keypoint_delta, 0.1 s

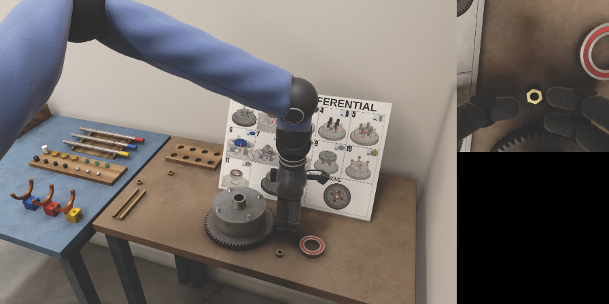R 117 707 705, 0 100 1, -24 1 -97, 25, tips 0 -25 158, 15 23 160, -15 23 160. Base. Camera 1524, -3 57 82, 100 6 0

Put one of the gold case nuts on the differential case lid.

R500513500501500505498500497t500500500i500500500m500500500 B500500500
